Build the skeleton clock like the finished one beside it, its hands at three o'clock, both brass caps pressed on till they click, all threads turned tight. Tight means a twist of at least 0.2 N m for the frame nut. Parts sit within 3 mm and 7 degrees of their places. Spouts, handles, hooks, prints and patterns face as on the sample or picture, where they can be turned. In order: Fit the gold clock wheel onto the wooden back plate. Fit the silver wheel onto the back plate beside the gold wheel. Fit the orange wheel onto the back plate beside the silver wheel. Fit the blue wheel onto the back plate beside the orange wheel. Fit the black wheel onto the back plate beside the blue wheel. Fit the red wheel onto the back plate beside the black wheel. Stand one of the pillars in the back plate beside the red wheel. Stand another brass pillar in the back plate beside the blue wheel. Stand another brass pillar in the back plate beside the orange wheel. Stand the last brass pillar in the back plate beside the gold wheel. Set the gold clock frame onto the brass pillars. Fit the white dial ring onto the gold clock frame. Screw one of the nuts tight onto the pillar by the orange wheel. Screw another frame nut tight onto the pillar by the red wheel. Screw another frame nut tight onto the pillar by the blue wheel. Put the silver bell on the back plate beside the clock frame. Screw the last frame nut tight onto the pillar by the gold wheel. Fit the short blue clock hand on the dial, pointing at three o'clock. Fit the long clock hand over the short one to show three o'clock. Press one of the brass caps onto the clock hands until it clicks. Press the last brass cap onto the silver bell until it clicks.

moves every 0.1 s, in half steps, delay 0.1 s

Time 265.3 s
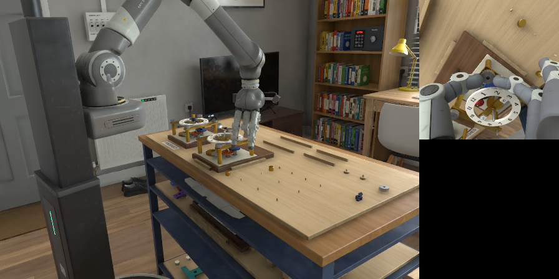C517 R534585538500600501458501409016t500478659i530596676m500517661r470595676e466446552

R501502502499486498500t500510495m500485492
R503502501499470498500t500499500m500499500
R503502501498434501500t500498500m500501500
R503502501498400501500t500497500m500503500
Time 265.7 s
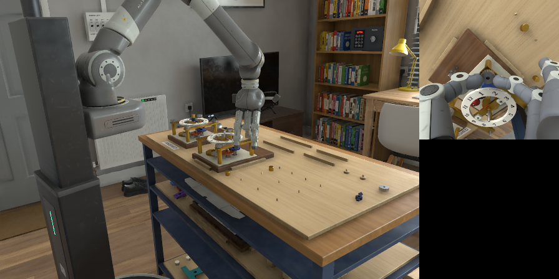C517 R534585538500600500474500403016t500478659i530596676m500517661r470595676e466446551

R503502501500384500500t500495500m500504500
R503500501501382502500t500495500i500508496m500505500r500508496
R503500501501384502500t500498499i500517491m500504499r500517491
R501498502500386500500t500501499i500517490m500502499r500517490
